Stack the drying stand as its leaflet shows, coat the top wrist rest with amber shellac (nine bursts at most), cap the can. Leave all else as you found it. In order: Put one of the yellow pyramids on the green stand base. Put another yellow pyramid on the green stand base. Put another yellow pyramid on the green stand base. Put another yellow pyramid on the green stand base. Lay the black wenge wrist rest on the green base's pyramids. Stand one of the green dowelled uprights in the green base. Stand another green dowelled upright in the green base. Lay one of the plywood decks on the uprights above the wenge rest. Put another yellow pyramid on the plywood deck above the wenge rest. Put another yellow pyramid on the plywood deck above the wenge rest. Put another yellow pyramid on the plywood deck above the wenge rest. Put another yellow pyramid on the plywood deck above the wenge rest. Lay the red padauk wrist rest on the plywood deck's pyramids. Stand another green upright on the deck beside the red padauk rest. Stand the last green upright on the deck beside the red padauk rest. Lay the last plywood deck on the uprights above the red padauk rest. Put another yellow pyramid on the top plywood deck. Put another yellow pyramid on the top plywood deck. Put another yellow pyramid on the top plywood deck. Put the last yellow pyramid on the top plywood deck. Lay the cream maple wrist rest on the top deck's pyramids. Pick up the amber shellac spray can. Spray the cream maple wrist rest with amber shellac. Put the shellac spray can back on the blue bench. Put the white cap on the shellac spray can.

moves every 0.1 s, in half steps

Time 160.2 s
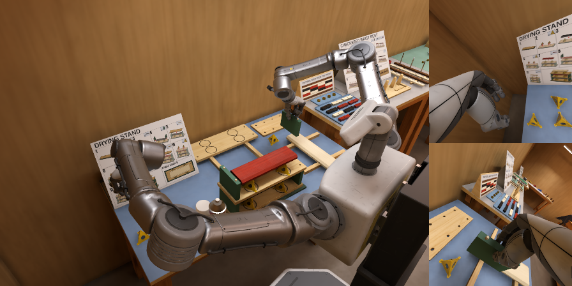C538 R594720581501600502584498554012t516536634i525564635m506564635r489547560e648633556 L428699439500600500595500470039t514477634i526422635m507421635r490457571e481636349

R488466368t501525490e477468486
R487464370499500499500t501525490e466460480
R487464370t501525491e456462478
R487466367t501524491e452466480
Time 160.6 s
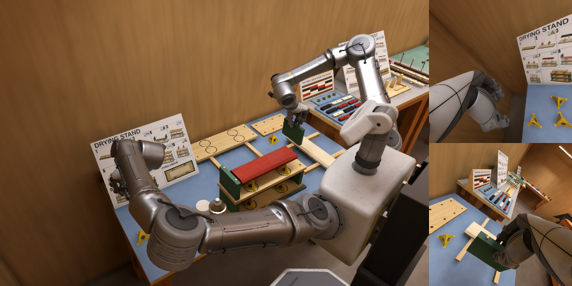C538 R591713554501600503584498554012t516536634i525564636m506564635r489547560e643625552 L428699439500600500595500470039t514477634i526422635m507421635r490457571e481636349

R487468367t501524491e446470480
R487472370497502497500t501525491e435472477
R488478380t501525491e432476477
R491492397t501525491e434484478
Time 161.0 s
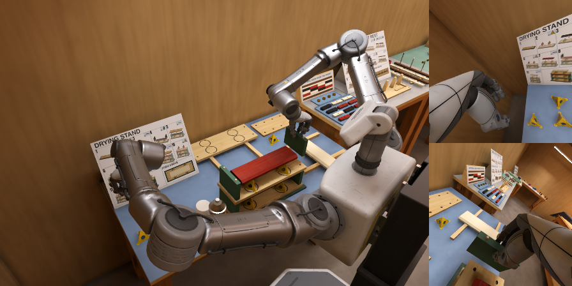C538 R588708529502600503585497553012t516536634i525564635m506564635r489547560e631618547 L428699439500600500595500470039t514477634i526422635m507421635r490457571e481636349

R495508429t501525490
R499518462t501525490m500489494
R502512484t501525491
Rt501524491
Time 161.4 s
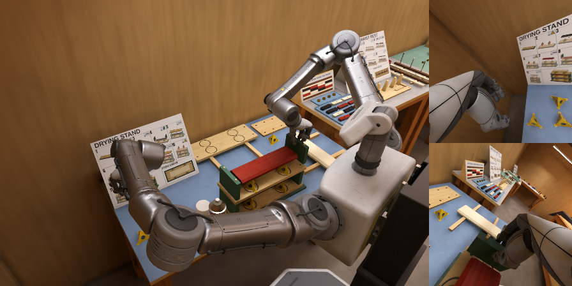C538 R588711522502600502585497553012t516536634i525564635m507564635r489547560e623618546 L428699439500600500595500470039t514477634i526422635m507421635r490457571e481636349

Rt501524491
Rt501524491
Rt501525491m499489495
Rt501525491
R501502501500500503500t500524491
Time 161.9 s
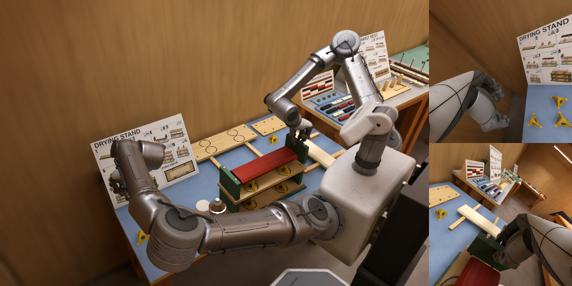C538 R587711522502600502585497553012t516536634i525564635m507564635r489547560e624618546 L428699439500600500595500470039t514477634i526422635m507421635r490457571e481636349

R503504500499500504500t500525491
R503508500t500525491
R503510500500500503500t500525491
R503512500t500525491
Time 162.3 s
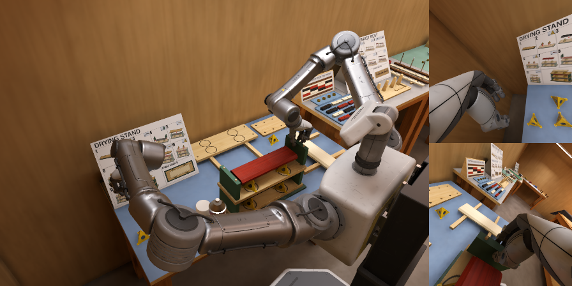C538 R587713522500600501585499553012t516536634i525564635m507564635r489547560e624619546 L428699439500600500595500470039t514477634i526422635m507421635r490457571e481636349

R503512500t500525491
R503512500t500525491
R503512500t500525491
R503508500t500525491
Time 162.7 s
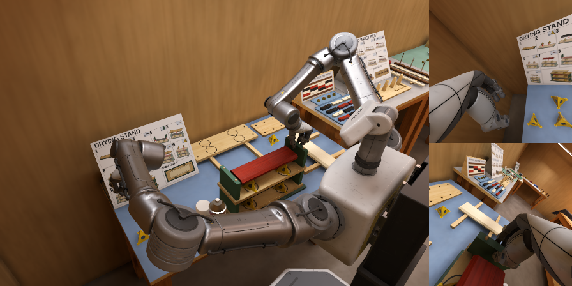C538 R587716522500600501585499553012t516536634i525564635m507564635r489547560e622621547 L428699439500600500595500470039t514477634i526422635m507421635r490457571e481636349

Rt500525491
Rt500525491
Rt500525491
Rt500521492i498489496m499490496
Rt500509497i499495498m499496498
Rt500499500i500501500m500501500
hold
Ri500501500
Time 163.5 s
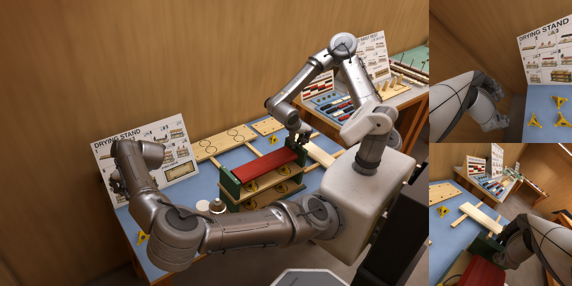C538 R587716522500600501585499553016t516533634i526566636m507566635r489547560e622621547 L428700439500600500595500470039t514477634i526422635m507421635r490457571e481636349

Rt500499500i500501500m500501500
Rt500498500i500502500m500502500
Rt499495500i500507500m500506500r500499502
Rt499494500i500507500m500507500r500498505
Rt499496500r500499506
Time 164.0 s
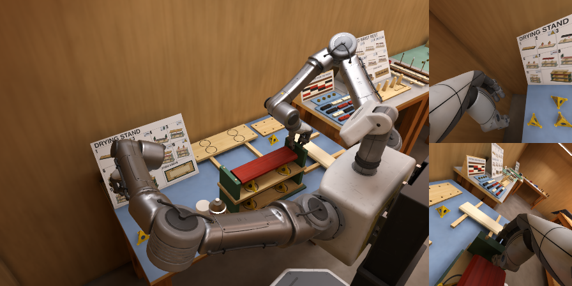C538 R587716522500600501585499553028t515528634i526573636m507572635r489545564e622621547 L428699439500600500595500470039t514477634i526422635m507421635r490457571e481636349

Rr500499506
Rr500499505
Rr500498504
R503484500
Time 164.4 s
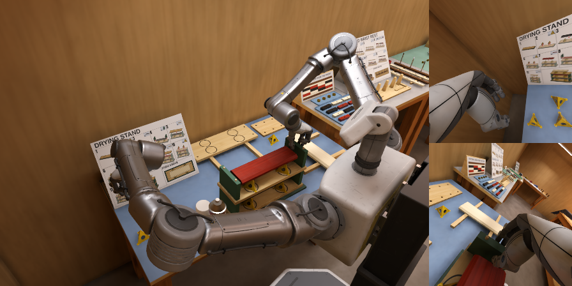C538 R587716522500600501585499553030t515528634i526574636m507574635r489543570e622621547 L428699439500600500595500470039t514477634i526422635m507421635r490457571e481636349

R503464500
R501444499r500500501
R497434503500498500500e526468483
R472442525501482499500e513474485
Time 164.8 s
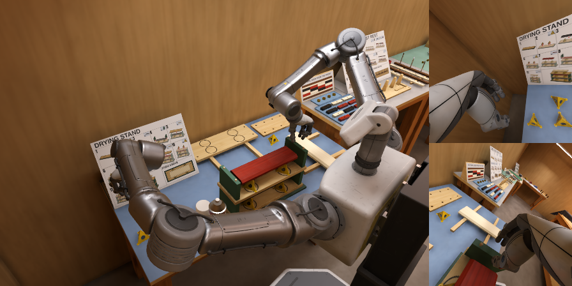C538 R586704522500600501584499554030t515527634i526574636m507574635r489543571e627616545 L428699439500600500595500470039t514477634i526422635m507421635r490457571e481636349

R440460551501462499500e494490491
R416498569500450500500e475512503
R406532576500446500500e459526510
R406558576501444501500e453538515
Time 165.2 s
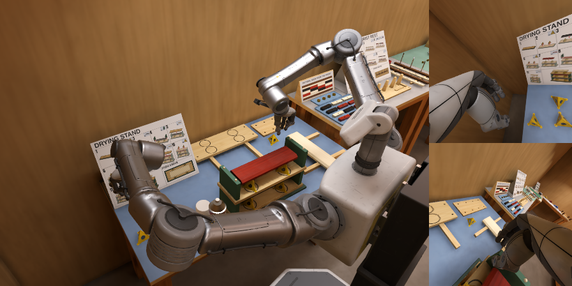C538 R569706536501600500560499580030t515527634i526574636m507574635r489543571e624617545 L428700439500600500595500470039t514477634i526422635m507421635r490457571e481636349

R408566574503444503500e455544517
R410568574503444503500e457548517
R412568573503444503500e462550518
R412570573503446503500e465554518
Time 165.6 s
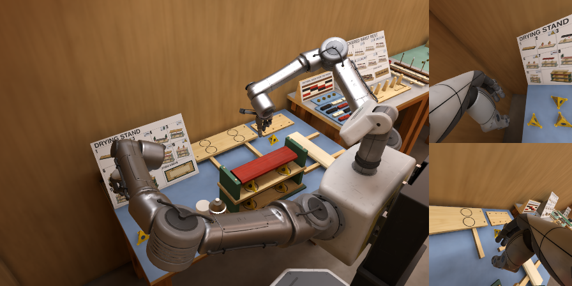C538 R550720551501600501526499597030t515527634i526574636m507574635r489543571e616626548 L428699439500600500595500470039t514477634i526422635m507421635r490457571e481636349

R410572574503446503500e467556518
R410572574501446504500e470560518
R412570573501446504500
R412570573501444504500
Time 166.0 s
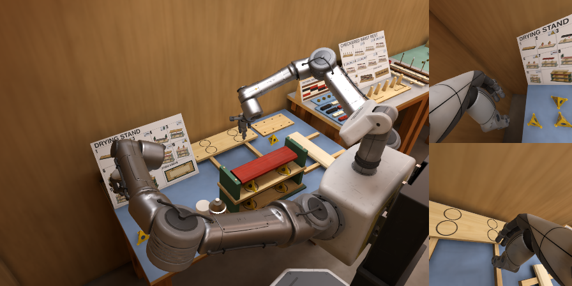C538 R531734567501600501488499599030t515527634i526574636m507574635r489543571e609637552 L428699439500600500595500470039t514477634i526422635m507421635r490457571e481636349

R412570573501444504500
R416566569501448504500
R423562565501452504500
R439550552503462506500
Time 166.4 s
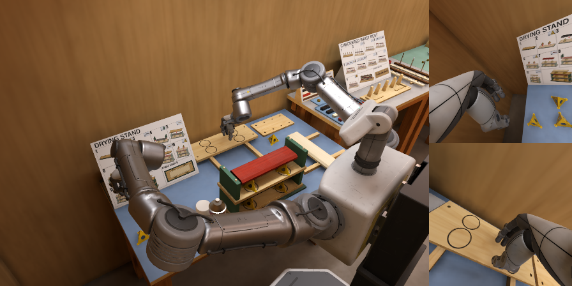C538 R514747581501600500455500589030t515527634i526574636m507574635r489543571e603653555 L428700439500600500595500470039t514477634i526422635m507421635r490457571e481636348

R457536536503474506500
R479518518501484504500
hold
hold
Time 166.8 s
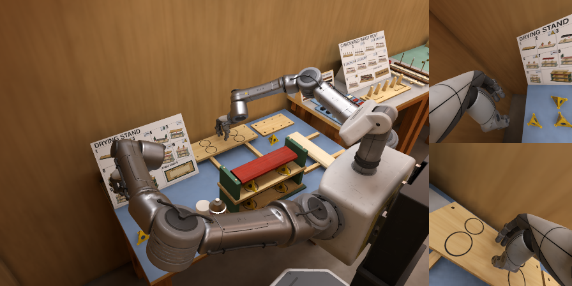C538 R510751584500600501446499584030t515527634i526574636m507574635r489543571e602660555 L428699439500600500595500470039t514477634i526422635m507421635r490457571e481636348

R501500499
R500500500501500501500
Rt499495501i501508500m500502500
Rt496476501i501530497m500517500r499501511
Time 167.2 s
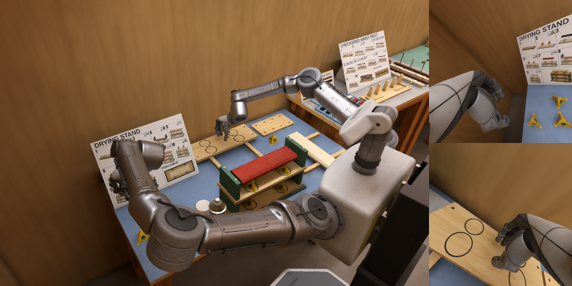C538 R509751584499600502446498584037t514524635i526579636m507575635r489543572e601660555 L428700439500600500595500470039t514477634i526422635m507421635r490457571e481636348

R504498499t493454494i500550488m500544493r498518537
Rt493444482i498552481m499555484r497563548
Rt495459481i498538479m499544481r498592525
Rt498479486i499519487r502573501
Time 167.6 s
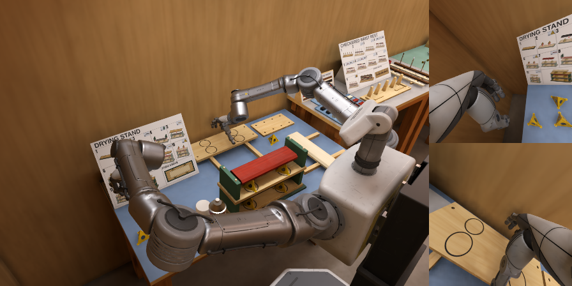C538 R510751584499600502446498584104t506466620i525638615m507634619r486619621e602660555 L428699439500600500595500470039t514477634i526422635m507421635r490457571e481636348

Rt499493494i500508494m500512491r503535489
Rt500497496m500507495r502515491
Ri500501499
R503500500t500500499i500498501m500499501r500502500
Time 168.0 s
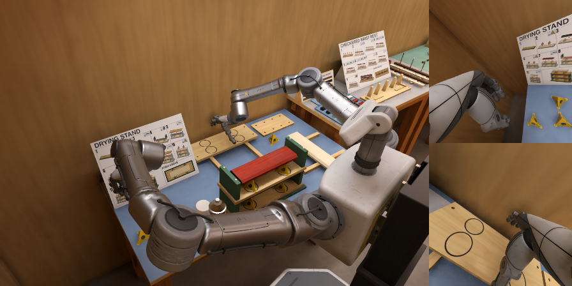C538 R510751584499600502446498584104t506462615i525642612m507642613r489643609e602660555 L428699439500600500595500470039t514477634i526422635m507421635r490457571e481636348

R503512500t500502501i500495505m500495505r500496505
R500528500t500504503r500495505
R500546500i500496504m500496504r500496503
R501560501t500505503i500498500m500499500
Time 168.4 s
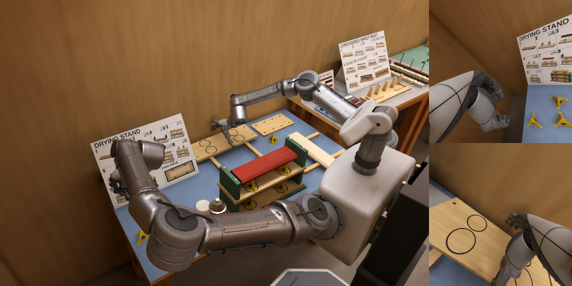C538 R509758584499600501446498584104t506465618i525637617m507637618r489637614e600663555 L428699439500600500595500470039t514477634i526422635m507421635r490457571e481636348

R503558503t500501500i500499501m500499501
R503544500
R503522500
hold
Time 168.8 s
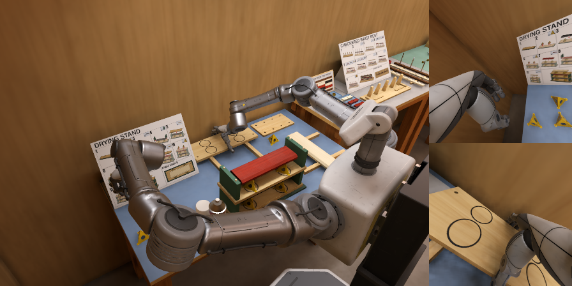C538 R509766585499600501446498584104t506467619i525636618m507636619r489637614e598670554 L428699439500600500595500470039t514477634i526422635m507421635r490457571e481636348

hold
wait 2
Rt500498501i502495505m500496506r497496506
Rt500506506r499496505
Rt502517511i502490506m501491505r499488506
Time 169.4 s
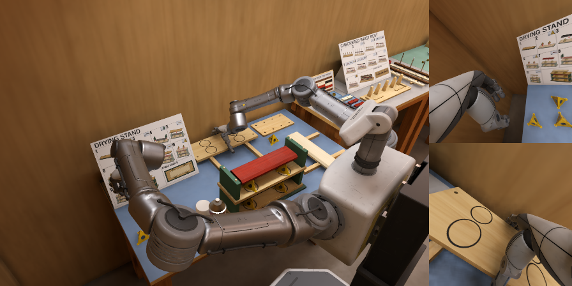C538 R509766585499600502446498584104t506469623i526634621m507633624r487633619e598670554 L428699439500600500595500470039t514477634i526422635m507421635r490457571e481636348

Rt501513509i500495505m501489505r500486506
Rt502519509i500495504m502489505r499486506
Rt505536512i500495504r499486505
Rt505536510i501486506m503489504r498486505
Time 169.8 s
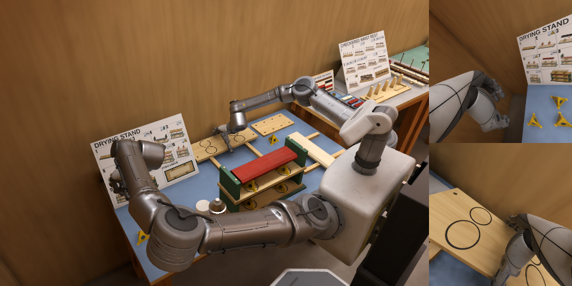C538 R509765585499600502446498584104t508480629i527632624m507629627r487628621e598669554 L428699439500600500595500470039t514477634i526422635m507421635r490457571e481636348

Rt505537509i503486506m503487503
Rt505537507i504487506
Rt505533507r499486505
Rm501487504r499485505
Ri502487506
Rt501512504i496492504m498496501r502501500
Rt498508502i496486506m498492502r502499500
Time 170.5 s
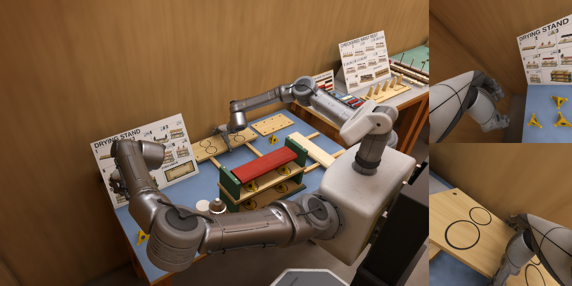C538 R509765585499600501447498584104t508485630i528631624m508629627r487628621e598669554 L428699439500600500595500470039t514477634i526422635m507421635r490457571e481636349

Rt499523504i497479508m498487502r501497501
Rt499530505i499476509m500486503r500495502
Rt499530505i499478508
Rt498528505
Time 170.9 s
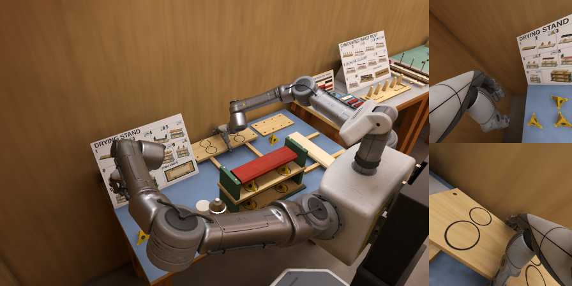C538 R509765585498600502446497584104t508486630i526629625m507627627r488628622e598669554 L428699439500600500595500470039t514477634i526422635m507421635r490457571e481636348

Rt498528505
Rt498528505
R506502497t498528505i499479507r499497502
R506490497t498529505i500480507
R506474497t498529505r499496502
R503448497t498529505
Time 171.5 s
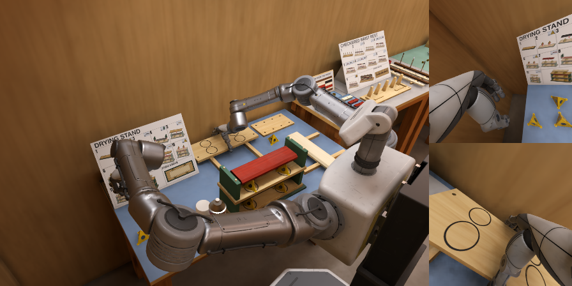C538 R509764585499600502446498584104t508485629i527627625m508626627r488627622e599668555 L428700439500600500595500470039t514477634i526422635m507421635r490457571e481636348

R501420499t498529505r499496502
R501386499t498529505e516436499
R503366500t498530505
R503352500t498530505i499482506
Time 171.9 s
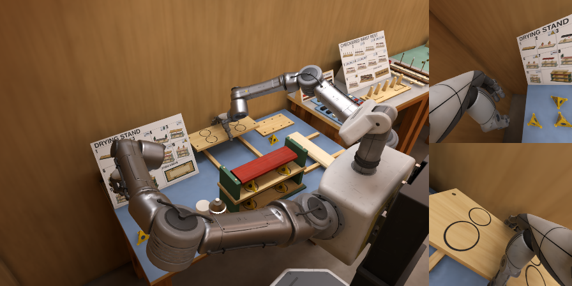C538 R509744584499600502446498584104t508485629i527627626m508626628r487627623e603655555 L428699439500600500595500470039t514477634i526422635m507421635r490457571e481636348

R503352500t498530505m500489502
R501350499t498530505r499496501
R506352494t498530505i500483506
R516362473t498531505r498497501
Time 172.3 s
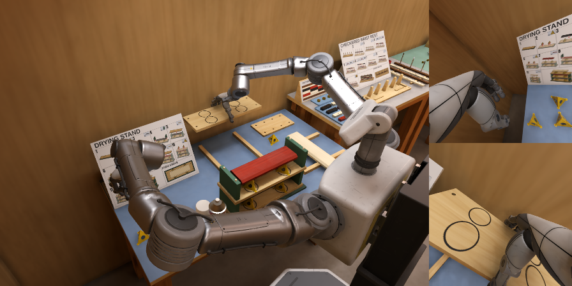C538 R509714584499600502446498584104t508485629i527627626m508626628r487626623e609642553 L428700439500600500595500470039t514477634i526422635m507421635r490457571e481636348

R530382442t498531505r498498501
R546424407t498531505r499498501e535434482
R557468382t498531505i499484506e535442482
R563496370t498531505e528452483
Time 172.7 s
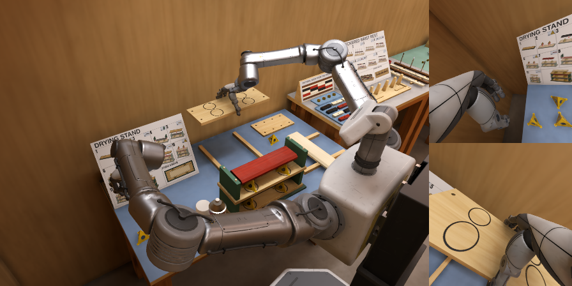C538 R517699567498600502446497584104t508485629i528627626m509626628r486627622e618628550 L428699439501600500595500470039t514477634i526422635m507421635r490457571e481636348

R563504370500500500500t498531505e520460483
R563506370t498531505e511464480
R565506369t498531505e502466476
R566504367t498532505e492466472
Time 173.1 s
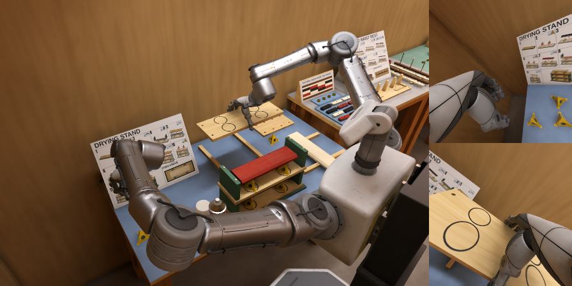C538 R529700540497600503447496584104t508485629i528627626m509626628r486627622e622619546 L428700439501600500595500470039t514477634i526422635m507421635r490457571e481636349

R565504369t498532505e480466469
R563506367500500497500t498532505e468468464
R562508369t498532505i499484506e458468457
R560514376t498532505e448472453
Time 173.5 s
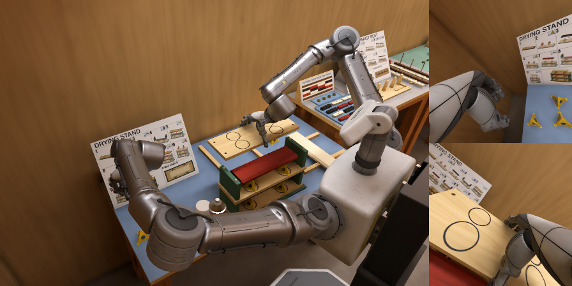C538 R542702514497600504447495584104t508485629i528627626m508626628r486627622e617611538 L428700439501600500595500470039t514477634i526422635m507421635r490457571e481636349

R556520389t498532505e441478454
R540530424t497532505r500498501e444494466
R523534458t497533505i499485506
R510524485499500499500t497533505
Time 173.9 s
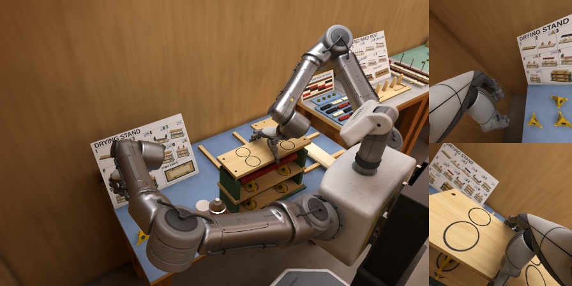C538 R550708497498600504447496585104t508485629i528627626m509626627r486627622e606609531 L428700439500600500595500470039t514477634i526422635m507421635r490457571e481636349

Rt497533505
Rt497533505
Rt497533505
Rt497533505
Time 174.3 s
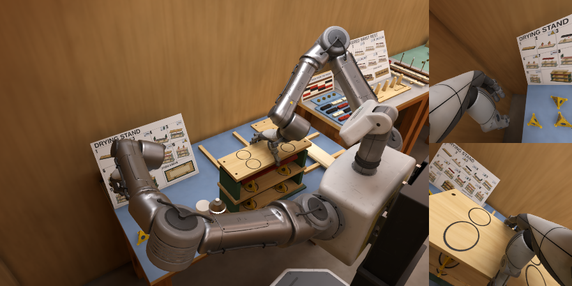C538 R550709497498600503447496585104t508485629i528628626m509626627r486627622e605609531 L428699439500600500595500470039t514477634i526422635m507421635r490457571e481636349

Rt497533505r501497501
R503498500t497533505
R503502500499500501500t497533505
R503506500t497533505
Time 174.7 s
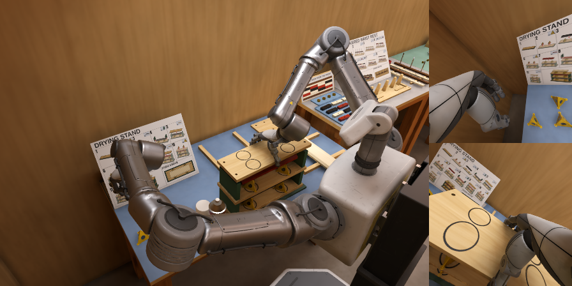C538 R550710497498600503447497585104t508485629i528628626m509626627r487627622e605610531 L428700439500600500595500470039t514477634i526422635m507421635r490457571e481636349

R503510500t497534505r500498501
R503512500t497534505
R503514500t497534505
R503512500t497534505
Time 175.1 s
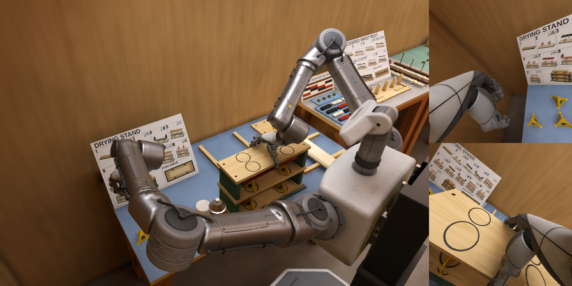C538 R550713497498600502447497585104t508485629i528628625m509626627r487628622e603612531 L428700439500600500595500470039t514477634i526422635m507421635r490457571e481636349

R504512499t497534505r500497501
R504510499t497534505i500485505
Rt497534505
Rt497534505i500485506r500498501
Rt497534505
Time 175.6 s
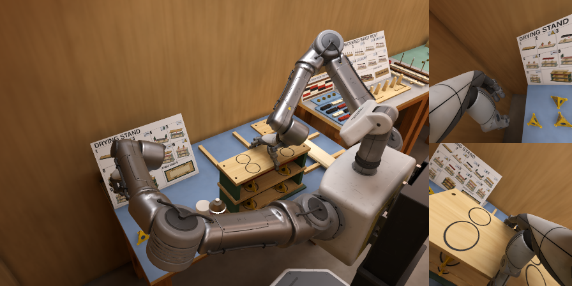C538 R550715497498600502447497585104t508486630i528628625m509627627r487628622e601613532 L428699439500600500595500470039t514477634i526422635m507421635r490457571e481636349

R503500500501500501500t497534505
Rt497534505
Rt497534505i499485506
R503496500500500500500t497534505
Rt497534505
Rt497534505
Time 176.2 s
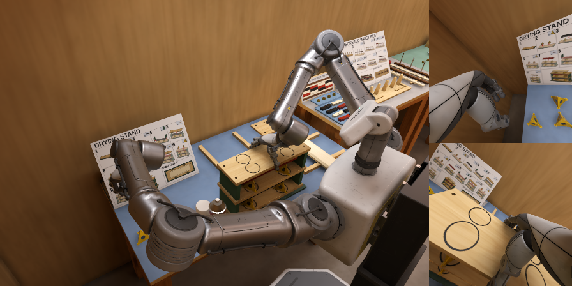C538 R550715497498600502447497585104t508486630i528628625m509627627r487628622e601613532 L428700439500600500595500470039t514477634i526422635m507421635r490457571e481636349

Rt497534505r501497501
Rt497535505
Rt497535505
Rt497535505
Rt497535505i499486506
R503498500t498524504i500490504m499492502r500498501
Rt499507502i500497502m500497501r500499500
Rt500499500i500499500m500500499r500501500
Rt500499500i500500499m500500499r500501499
Rt500499500i500500499m500501499r500501499
Ri500501499m500501499r500501498
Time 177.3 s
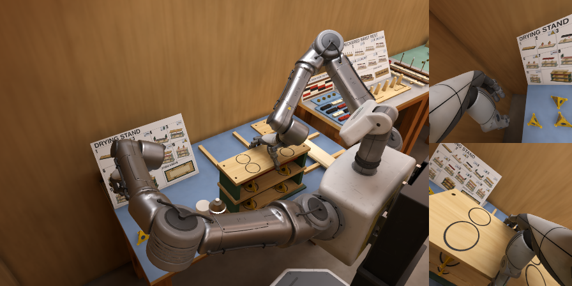C538 R550715497498600502447497585104t508483629i528630623m509629626r487630621e601613532 L428699439500600500595500470039t514477634i526422635m507421635r490457571e481636349

Rt500497499i500504497m500504497r500504497
Rt499492496i499507494m499506494r501507494
Rt499486490i498507494m498507494r501508493
Rt499488492i497503497r501505496
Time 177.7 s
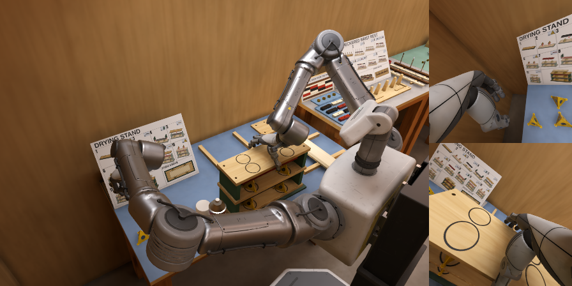C538 R550715497498600502447497585104t508481627i527637617m507636620r488637614e601613532 L428699439500600500595500470039t514477634i526422635m507421635r490457571e481636349

Rt499488493i498500500m499502498r501501499
Rr501499501
Rt499490493i499499501
hold
Rt500498497
hold
R503496500t500499498
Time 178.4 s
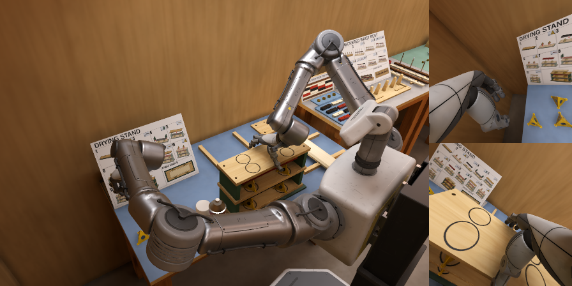C538 R550715497498600502447497585104t506466618i525636618m507637618r489637614e601613532 L428699439500600500595500470039t514477634i526422635m507421635r490457571e481636349

R503478500
R504460504
R510448524501500501500t500499499
R517450551503498500500
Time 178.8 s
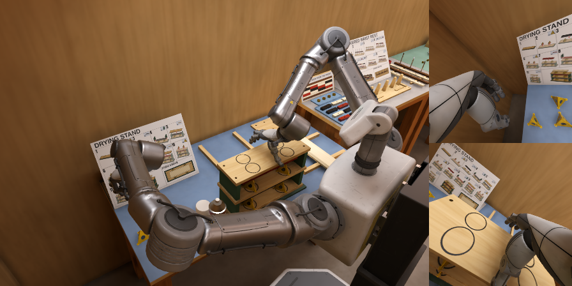C538 R550708498498600503447496585104t506467619i525636618m507637618r489637615e608610533 L428700439500600500595500470039t514477634i526422635m507421635r490457571e481636349

R528462588506496500500
R536476619506496500500e625516556
R542486633506496500500e634528553
R543490635508496500500e631536545
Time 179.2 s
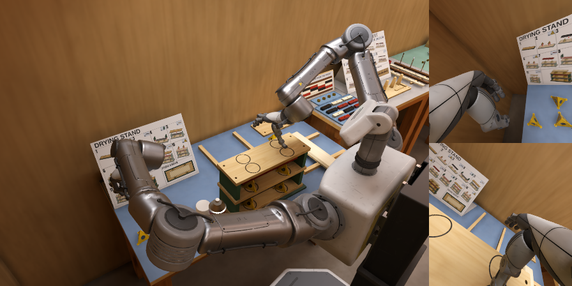C538 R557702520498600506444494583104t506466618i525636618m507637618r489637615e633612543 L428699439500600500595500470039t514477634i526422635m507421635r490457571e481636349

R542494633508496500500e624542535
R539496633508496500500e616544526
R540496635508496500500e607544518
R542496636510496501500e596544509
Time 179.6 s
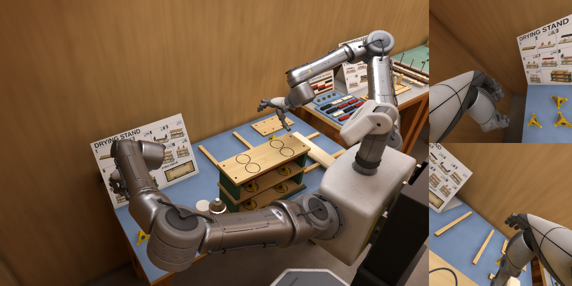C538 R565701548498599511441490580104t506466618i525636618m507637618r489637615e658621549 L428699439500600500595500470039t514477634i526422635m507421635r490457571e481636349

R542496636508496500500e583542505
R540502635508494500500e566540502
R539520630508496500500
R537540623508496503500
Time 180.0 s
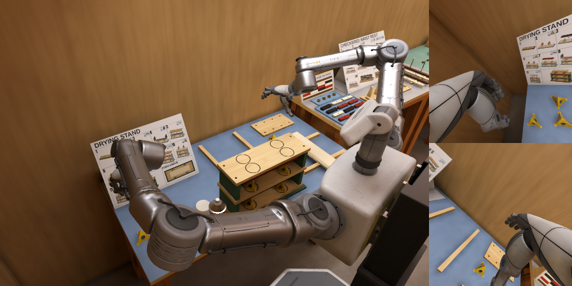C538 R573703576498599516438486577104t506466618i525636618m507637618r489637615e673630549 L428699439500600500595500470039t514477634i526422635m507421635r490457571e481636349

R530572605507496501500
R525598585507498501500
R515620555504498501500e466536528
R507632530e453540532
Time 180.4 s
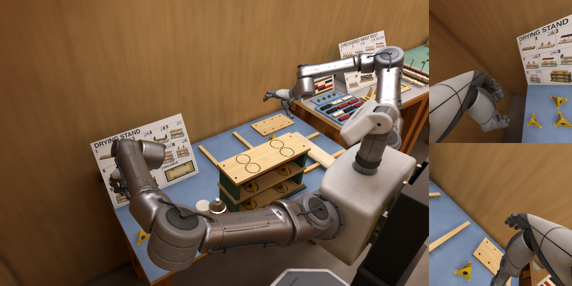C538 R578722595498598519437484576104t506466618i525636618m507637618r489637615e674638553 L428699439500600500595500470039t514477634i526422635m507421635r490457571e481636349

R503632509e449546534
R500620500
R499590496
R497560494
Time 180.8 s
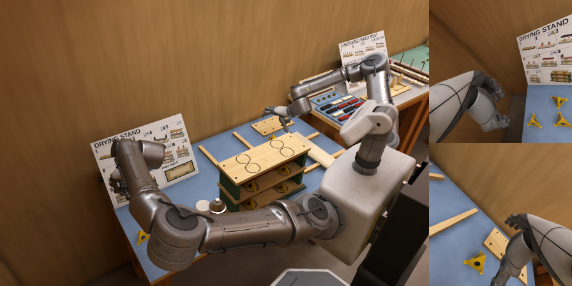C538 R579746597497598519436483575104t506466618i525636618m507637618r489637615e666647559 L428699439500600500595500470039t514477634i526422635m507421635r490457571e481636349

R497528494
hold
hold
hold
